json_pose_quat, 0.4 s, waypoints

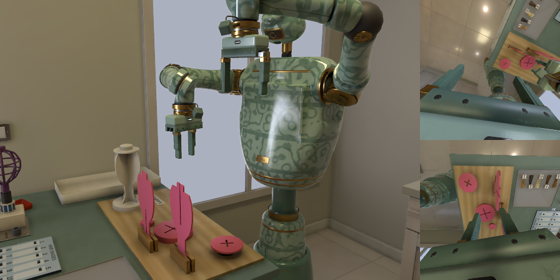R 483 -28 370, 0 1 -100, 100 7 0, 42. L 487 216 577, 1 0 -100, 0 -100 0, 110. Base. Camera 1096 782 628, -65 -73 -21, -75 66 0
{"right": {"position": [0.483, -0.028, 0.370], "rotation": [0.002, -0.683, -0.730, -0.002], "gripper": 0.042}, "left": {"position": [0.487, 0.216, 0.577], "rotation": [0.000, -1.000, -0.001, -0.006], "gripper": 0.110}, "base": [0.000, 0.000, 0.000]}

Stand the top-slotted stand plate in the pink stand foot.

{"right": {"position": [0.513, -0.012, 0.297], "rotation": [0.001, -0.765, -0.644, -0.002]}, "left": {"position": [0.487, 0.217, 0.577]}}
